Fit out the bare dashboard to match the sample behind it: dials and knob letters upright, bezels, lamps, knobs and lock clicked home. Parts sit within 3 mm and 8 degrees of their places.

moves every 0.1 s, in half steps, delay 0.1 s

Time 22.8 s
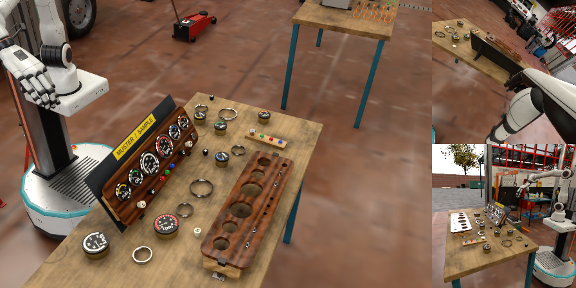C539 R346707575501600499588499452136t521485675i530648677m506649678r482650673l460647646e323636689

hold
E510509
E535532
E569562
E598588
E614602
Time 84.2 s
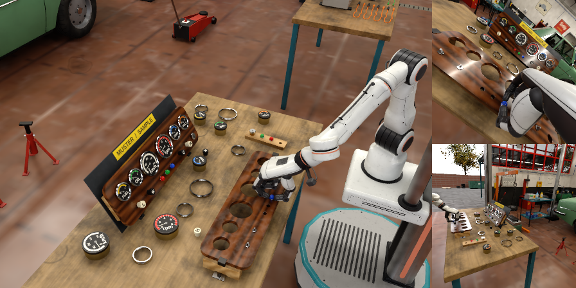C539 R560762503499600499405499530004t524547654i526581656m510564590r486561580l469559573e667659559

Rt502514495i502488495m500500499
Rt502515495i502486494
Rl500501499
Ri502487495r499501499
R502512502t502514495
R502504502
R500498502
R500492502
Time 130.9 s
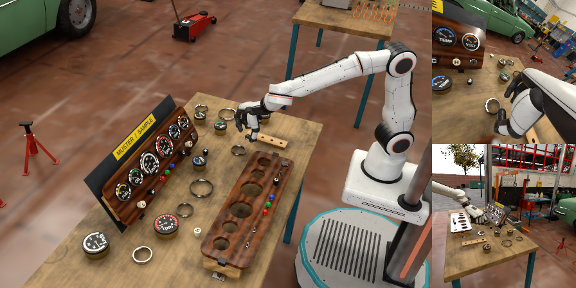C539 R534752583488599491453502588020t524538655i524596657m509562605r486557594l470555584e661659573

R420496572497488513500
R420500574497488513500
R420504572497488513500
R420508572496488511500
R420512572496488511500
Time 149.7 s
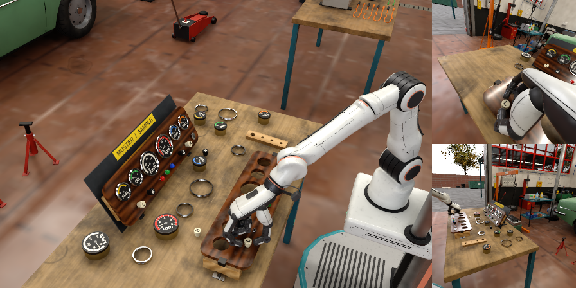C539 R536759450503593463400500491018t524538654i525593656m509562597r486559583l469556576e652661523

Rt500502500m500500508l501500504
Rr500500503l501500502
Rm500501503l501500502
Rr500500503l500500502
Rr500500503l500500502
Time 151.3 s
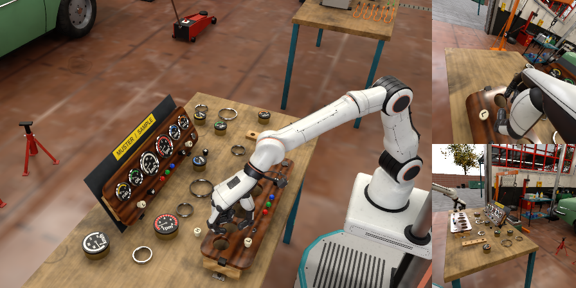C539 R521751459506598483408499462019t524538654i525595656m509562605r486557594l470556584e638667522

R451514528514472509500
R458512524515472511500
R466514520513472513500
R466514522513472513500
R466516522513472513500
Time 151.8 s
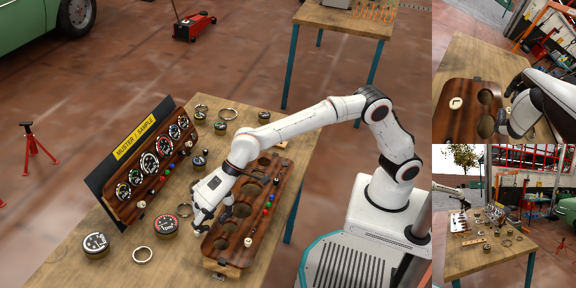C539 R508756466499600499422499437019t524538654i525595656m509562605r486557594l470556584e627674521

R466518522512472516500
R465520525511472514500
R467520524511474514500
R474518519511480510500
R483512514508486506500
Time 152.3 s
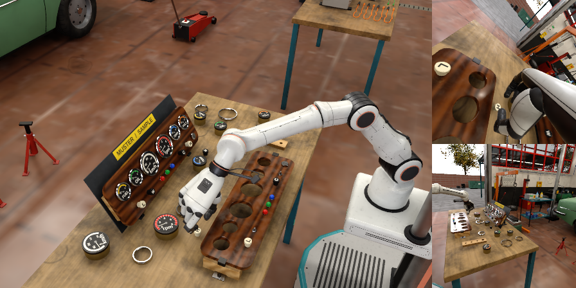C539 R497762473485598510441499419019t524538654i525595656m509562605r486557594l470556584e619681522

R492502508503492505500
hold
hold
hold
hold
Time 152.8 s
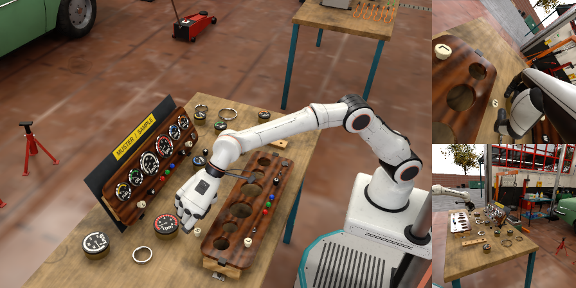C539 R494763474482598511445500416019t524538654i525595656m509562605r486557594l470556584e619682522

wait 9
R502500501499492496500
R502502500497484495500
R502506500496478491500
R503508497495472489500
R501510498495468487500
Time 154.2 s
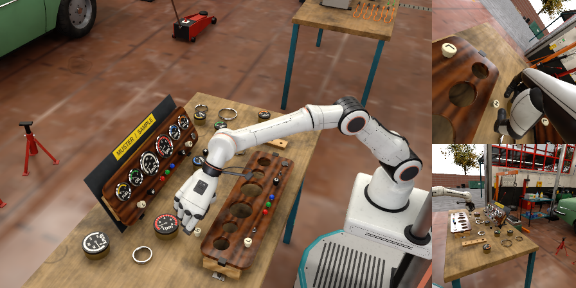C539 R495764474486599508457501410019t524538654i525595656m509562605r486557594l470556584e612688523

R502508500495470487500
R502508500495472487500
R501508498495474489500
R500508500498478490500
R502506500498484492500
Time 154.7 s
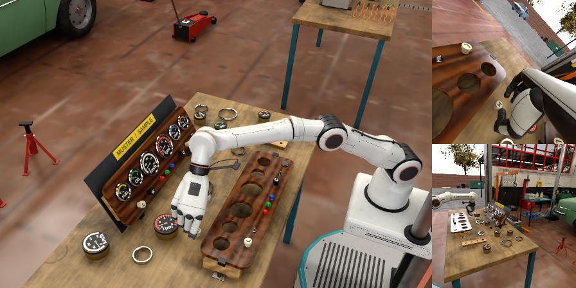C539 R495767472495600501484501401019t524538654i525595656m509562605r486557594l470556584e599710523

R506506501499490494500
R509504502
R509502502500498498500
hold
hold
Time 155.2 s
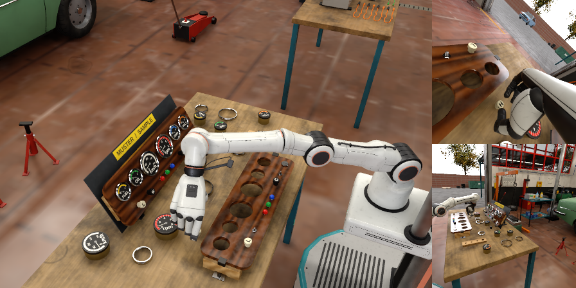C539 R495768472498600500491500400019t524538654i525595656m509562605r486557594l470556584e596720523

hold
R504496501
hold
hold
R500496500501500506500
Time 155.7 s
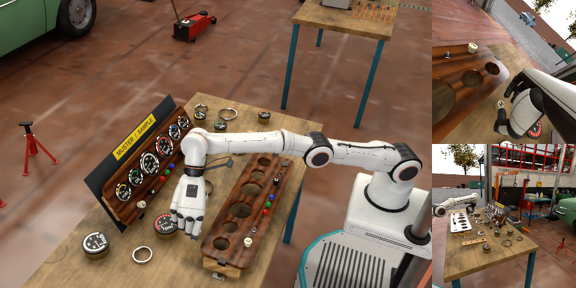C539 R496768472498600500491500400019t524538654i525595656m509562605r486557594l470556584e595721523

R504496499500500510500
R510498498499502515500
R508506500502502518500
R506514501502500516500
R504524501
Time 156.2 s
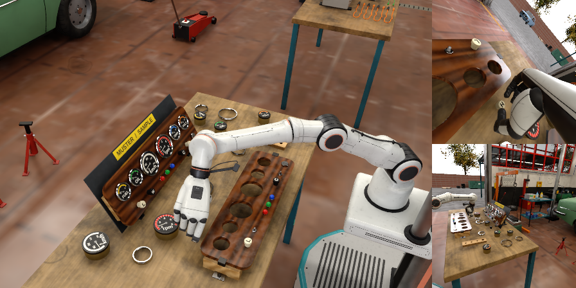C539 R496770472486599502490500401019t524538654i525595656m509562605r486557594l470556584e604700523

R503522503
R502508501
hold
hold
hold
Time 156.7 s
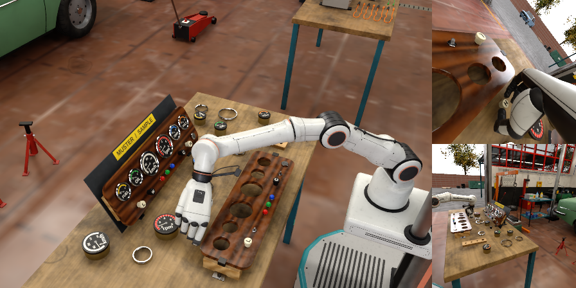C539 R496774472485599502490500401019t524538654i525595656m509562605r486557594l470556584e605699523

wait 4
Rt500506500i500495500
hold
Ri500495500
Ri500495500
Ri501495500
Rt500501500i501495500
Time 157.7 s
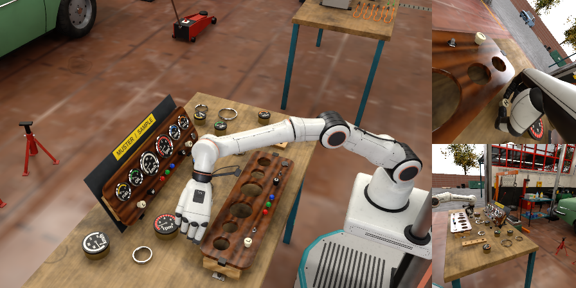C539 R496774472485599502490500401009t524544654i525588657m509562605r486557594l470556584e605699523

Rt500499500i500499500
Rt500501499i500498499m500500499r500500499
Rt500504498i500496498m500500496r500501496l500501497
Rt501506498i501494497m500499495r500500496l501500496
Rm500500495r500500496l501501496
